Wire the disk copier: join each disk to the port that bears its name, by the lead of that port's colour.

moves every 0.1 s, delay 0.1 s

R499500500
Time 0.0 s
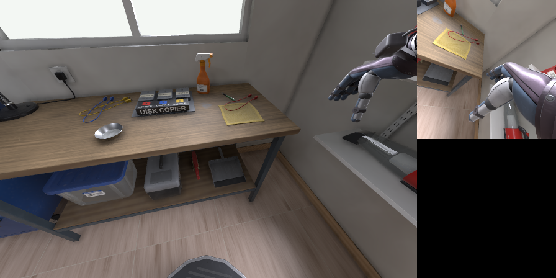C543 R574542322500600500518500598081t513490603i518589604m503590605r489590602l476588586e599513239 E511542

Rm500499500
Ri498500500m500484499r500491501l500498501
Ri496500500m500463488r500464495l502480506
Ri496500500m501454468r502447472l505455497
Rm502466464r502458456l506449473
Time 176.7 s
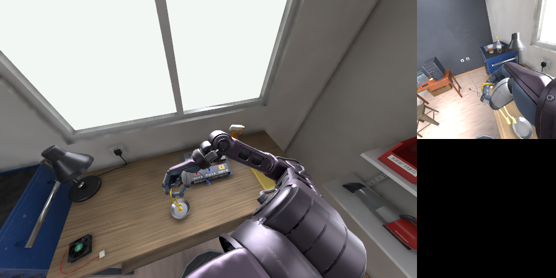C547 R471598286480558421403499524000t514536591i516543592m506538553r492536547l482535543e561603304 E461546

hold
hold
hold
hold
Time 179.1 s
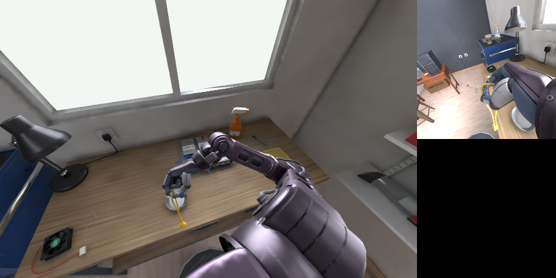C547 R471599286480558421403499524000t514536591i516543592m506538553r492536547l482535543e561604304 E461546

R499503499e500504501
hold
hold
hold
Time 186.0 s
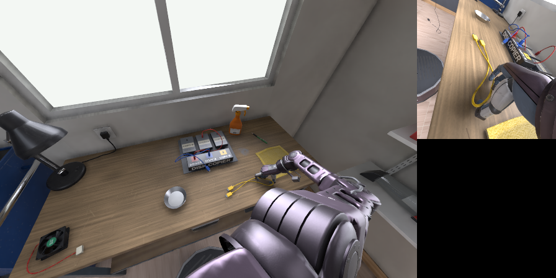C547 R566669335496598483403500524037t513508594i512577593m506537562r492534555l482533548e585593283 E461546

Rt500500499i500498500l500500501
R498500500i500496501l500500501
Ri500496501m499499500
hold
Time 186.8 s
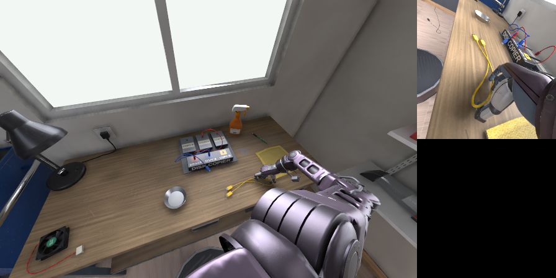C547 R566669335496598483403500524034t513507593i512572594m505536562r492534555l482533550e585593283 E461546

R496479500500502500500
R492474499499505500500e513481494
R484472499497511501500e513482491
R476473498494517503500e511485487
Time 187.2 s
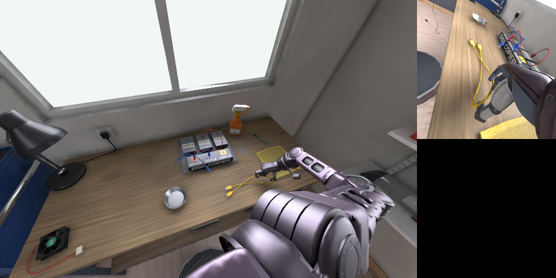C547 R564661335495598482404500528035t512507593i512572594m506537562r492534555l482533550e590586280 E461546

R472475498494522504500e508493483
R472477498494522504500e505501480
R476481498495519503500e501507482
R482485498495514502500e500507486
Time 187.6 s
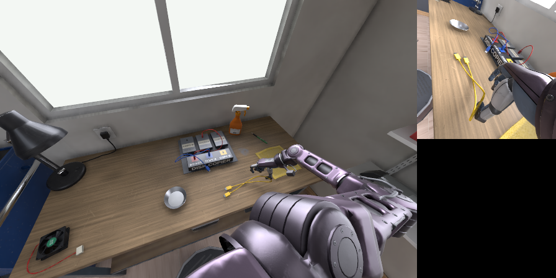C547 R554651334485596477416500553035t512507593i512572594m506537562r492534555l482533550e592585272 E461546

R488491499497509502500
R493496500
hold
R499499500500501500500
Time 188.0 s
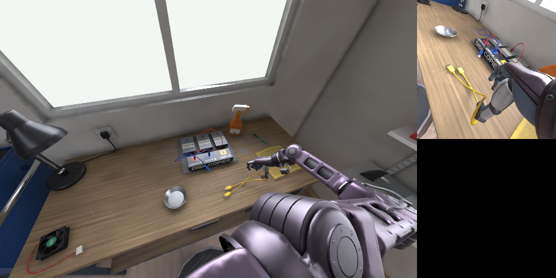C547 R550648333481595476422500562035t512507593i512572594m506537562r492534555l482533550e592586270 E461546

hold
R499500499500500500500
hold
hold
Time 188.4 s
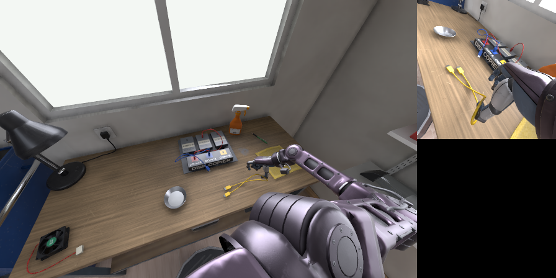C547 R550648333480595476422500563035t512507593i512572594m506537562r492534555l482533550e592586270 E461546

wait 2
R503508502501501499500t500497503i500504505
R507516504501502498500t500493509i500512510
R510521505501502498500t501486510i501515508
R510522505501502498500t503486506
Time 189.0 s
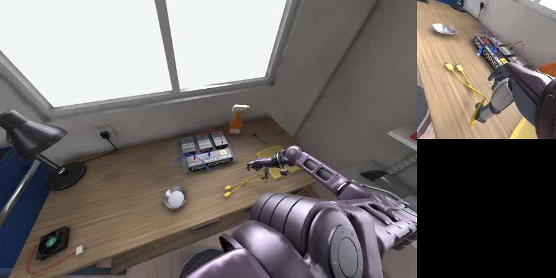C547 R552652334481595477423500564046t513501600i512582603m506537562r492534555l482533550e591589271 E461546

R510522505502502498500t500491501
R510521505502502498500i500501500
R509518504502502499500
R507515503
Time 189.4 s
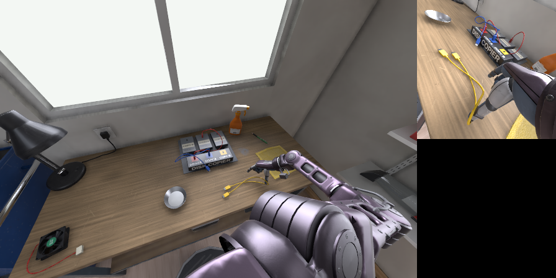C547 R556661337483596479425500566060t513490603i513589604m506537562r492534555l482533550e588593272 E461546

R505508502501501499500
R503502502
R502499501
R502498501
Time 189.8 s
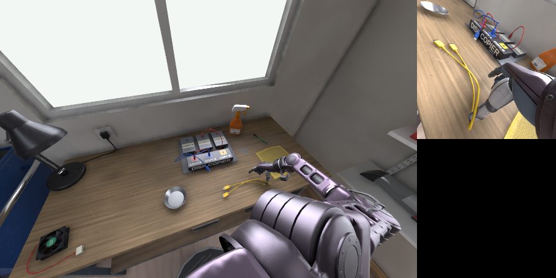C547 R558664338483597481426500567061t513490603i513589604m506537562r492534555l482533550e587595272 E461546

R502498501
R502498501
R502499501
R501499501
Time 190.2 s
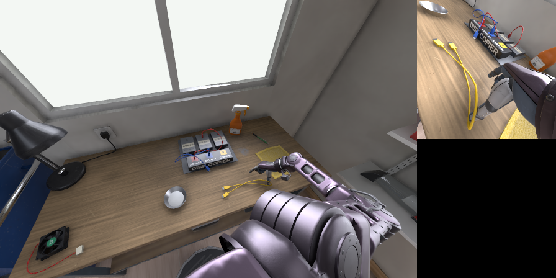C547 R560663338483597481426500567061t513490603i513589604m506537562r492534555l482533550e587594272 E461546

R500499500
hold
hold
hold
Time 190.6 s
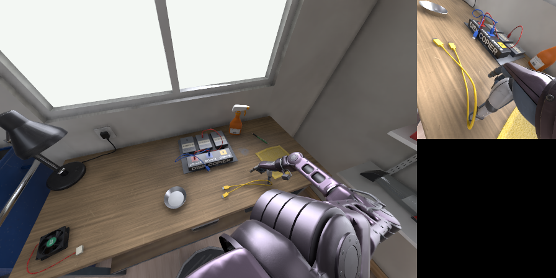C547 R560663338483597481426500567061t513490603i513589604m506537562r492534555l482533550e587594272 E461546

hold
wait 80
R499499502t500502501i500498501
R501497510t500509500i499489498
R502495519t501514496i500483491
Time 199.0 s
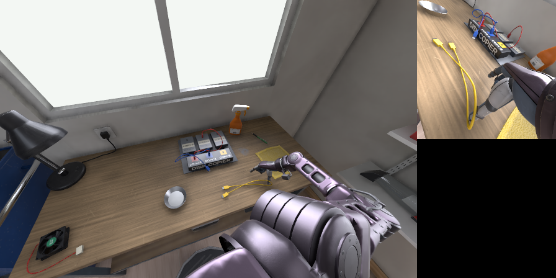C547 R560663340483597481426500567055t512493604i512584605m506537562r492534555l482533550e587594274 E461546

R501488523t500514489i500486487
R498480521t500511488i501490490
R495469513t500510491i501492496
R492462506t500505496i500497499e511479503
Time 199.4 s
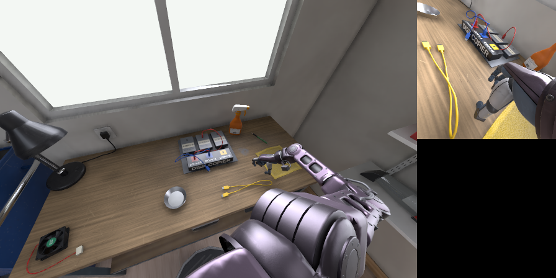C547 R560656347483597481426500567029t513510592i513566592m506537562r492534555l482533550e587591279 E461546

R487460502501498500500i500497499
R480463500503495499500t500501499
R466474499508488498500t501506499i501494499m500500499r500500499l500500499
R453486497513480498500t500503500i500499500m499500500r499500500l501500500
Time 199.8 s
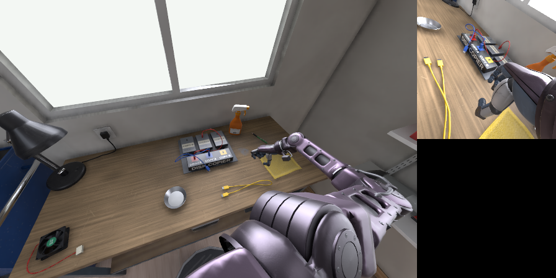C547 R553642348486598484421498561023t513514590i514562591m506537562r492534555l482533550e591584279 E461546

R448494497516476498500t501505499i501495499m500500499r500500499
R450497497517475498500t500499500i500502500m500500501r500500501l500500501e495502511
R455498496517475498500
R459499496518475498500
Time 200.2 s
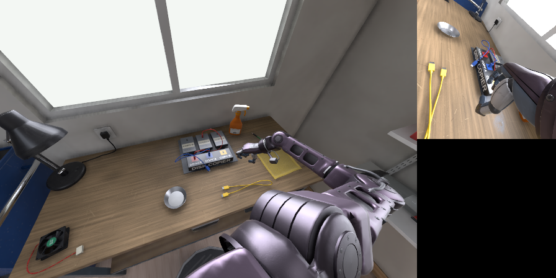C547 R534640347491600503405491530021t514516590i514562591m505537563r492534556l482533550e589585283 E461546

R460501496518476498500
R461502496518476498500
R460504496518476499500
R460507497519476499500
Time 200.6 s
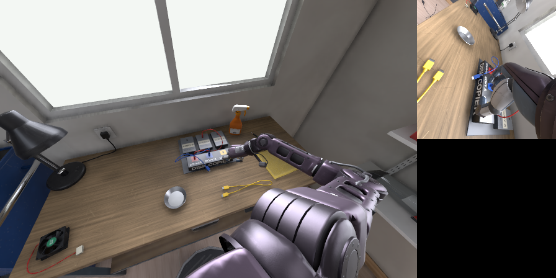C547 R519641346489596524401490495022t513515590i514563591m505537563r492534556l482533550e586588288 E461546

R460512497519476500500
R460518497519477500500
R462526498517479500500
R465532499515481500500
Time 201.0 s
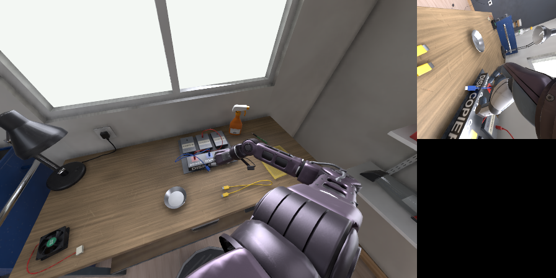C547 R503648346479588543408496462022t513515590i514563591m505537563r492534556l482533550e578596293 E461546

R476530503510487500500
R486524505506494500500
R495513504
R498505501
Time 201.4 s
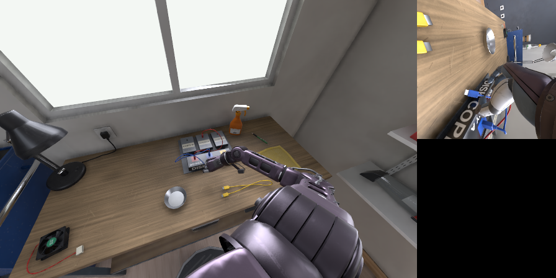C547 R496658348473583549413501451022t513515590i514563591m505537563r492534556l482533550e571603293 E461546

hold
hold
hold
R499508503t500502500i500498500m500500499r500500499
R498517507499500501500t500510498i501490497m500500498r500500498l500500498
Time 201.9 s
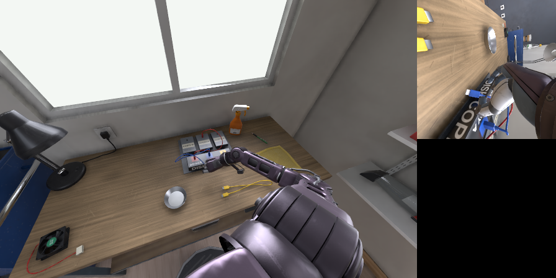C547 R496658348473583549413501451022t513515590i514563591m505537563r492534556l482533550e570604293 E461546

R496521509t500504499i500496499m500500499r500500499l500500499
R495520508t501512497i501490497m500500498r500500498l500500498
R495517507t500497501i499504502m500500501r500500501l501500501
R496513505
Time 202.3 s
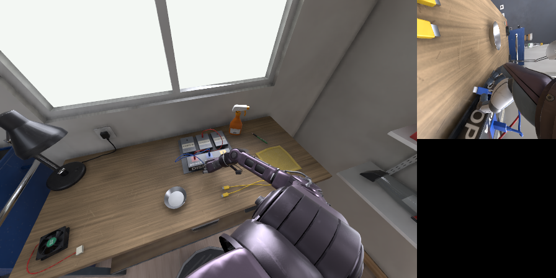C547 R495666351472583548413499451008t514525588i515554589m505537561r492534554l482533549e564609294 E461546

R498507503t500493502l500500501
R499503501
hold
hold
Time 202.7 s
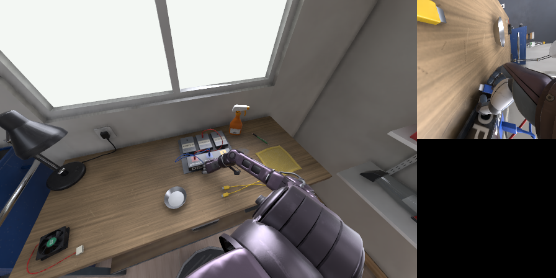C547 R494669352473583548413499451018t514518590i514560591m505537562r492534555l482533550e562610294 E461546

hold
R498501500t501505500i501495500
R498502500
R498502499i500495500
Rt500502500i500495500
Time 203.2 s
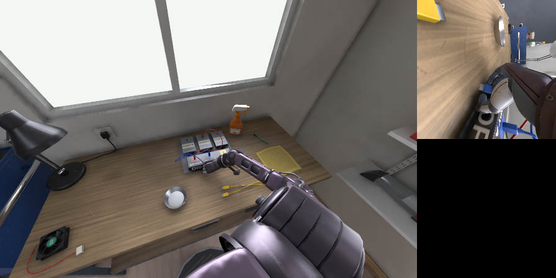C547 R494669353473583548413499451012t515522591i515556591m505537562r492534555l482533550e561610294 E461546

hold
Rt500502500i501495500
Rt500503500i501495500
Rt500499500i500499500
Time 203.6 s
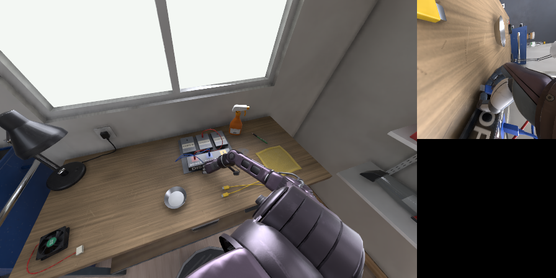C547 R494670352473583548413499451008t514524591i515552592m505537562r492534555l482533550e561611294 E461546

Rt500501498i500498498m500500499r500500499
Rt501505497i501496497m500500497r500500497l501500498
hold
Rt501505498i501495498m500500497l501500498
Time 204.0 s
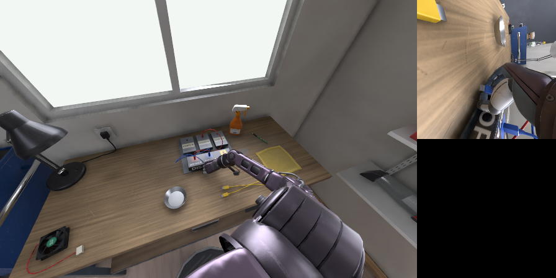C547 R494670352473583548413499451006t515525590i515551591m505537560r492534554l482533549e561611294 E461546

Rt500505499m500500497r500500498l500500498
Ri501494498r500500498
Rm500500497r500500498l500500498
Rr500500498
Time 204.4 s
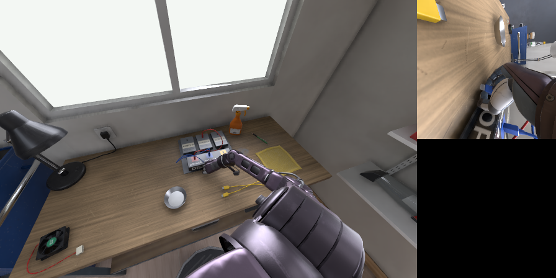C547 R494670352473583548413499451006t515525590i516550591m505537557r492534551l482533546e561611294 E461546

hold
Rm500500498r500501498l500501498
hold
R499498496499502499500
R500496491496505498500
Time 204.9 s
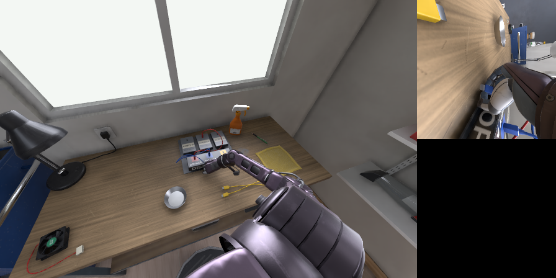C547 R494669352473584548412499452006t515525590i516550591m505537554r492534548l482534544e562610294 E461546

R501496485494507497500m500501499r500501499l500501499
R501497481493510496500
R501499479492511496500
R501501478492512497500
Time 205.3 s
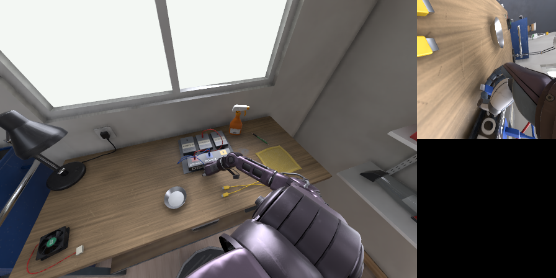C547 R495669346483589543407500463006t515525590i516550591m505538553r492535548l482535543e566608292 E461546

R501502480492511498500r499501499
R501502485494509498500
R500501491496505499500
hold
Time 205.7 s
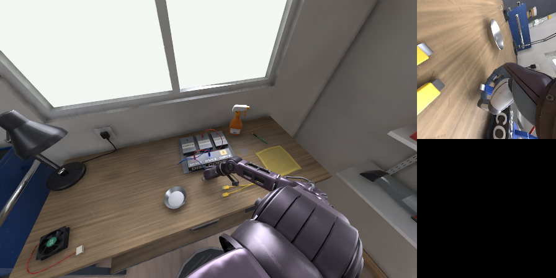C547 R496670339490593537403500475006t515525590i516550591m505538553r491536547l482535543e568608289 E461546

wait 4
R500500499
R500501499
hold
R499500499
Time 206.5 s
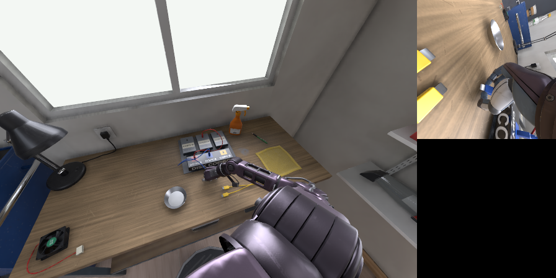C547 R496670339490593536403500475006t515525590i516550591m505538553r491536547l482535543e568609289 E461546

hold
hold
Rt501504499i500496498
Rt500501500i500499500
Rt500499500i500501500
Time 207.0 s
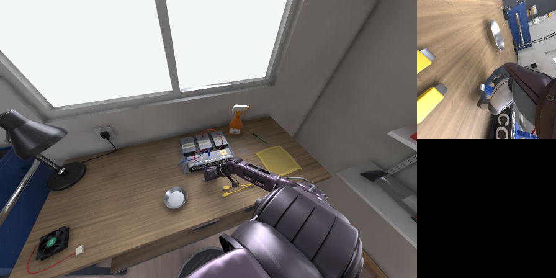C547 R496670339490593536403500475007t515525591i516551592m505538553r491536547l482535543e568609289 E461546

Rt499496500i500503500
Rt499494500i500506499
Rt498486500i498515499m500499504r500500501l500500502
Rt499491500i498512500m500500505r500498505l500498504
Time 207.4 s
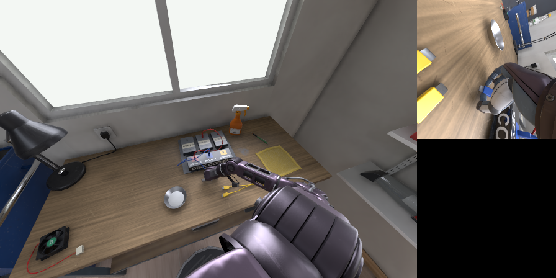C547 R496670339490593536403500475018t514517591i515559591m505538554r491536547l481535543e568609289 E461546

Rm500500505r500499504l500499503
Rm500500505r501498504l501499504
R499499499m500499504r501498503l501499503
R499498499m500499503r500499503
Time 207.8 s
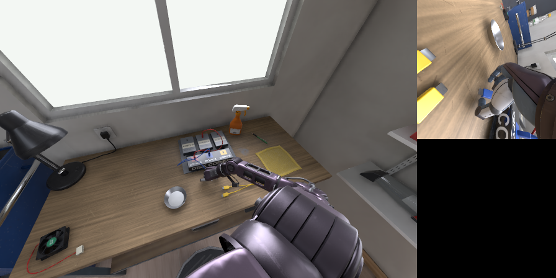C547 R496670339490593536403500475026t513512591i514566591m505537561r492533553l482533548e568608289 E461546

R500495498l500500501
R500491497500500499500l500500501
R500483496498499499500r500501501
R498477498494498498500
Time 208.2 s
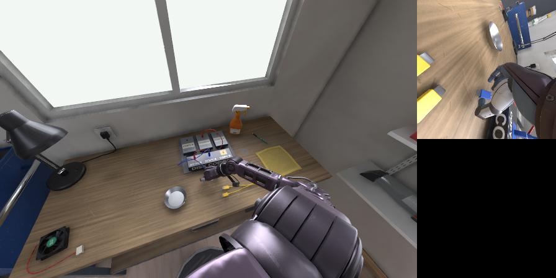C547 R496666338491593536403500475026t513512591i514566591m505536562r492533554l482533550e570607289 E461546

R495477507486495495500
R492481516480492493500
R490484521477491492500
R490486519478491493500e463493539
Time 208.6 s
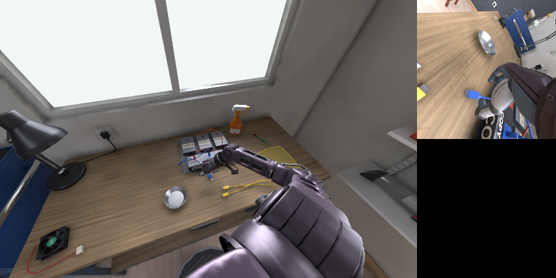C547 R494659341495599517405501468026t513512591i514566591m505536562r492534555l482533550e566604298 E461546

R491488514482493494500e468490533
R494491509488495496500e477490524
R497495505494497497500e487494513
R499498501498499499500e496498505
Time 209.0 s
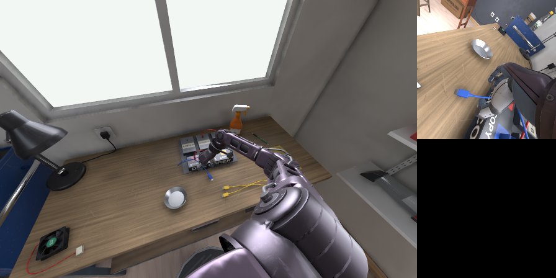C547 R492655346503600494409500459026t513512591i514566591m505536562r492534555l482533550e553600312 E461546

hold
hold
hold
R500505499498497502500t500507500i500493500e496499502
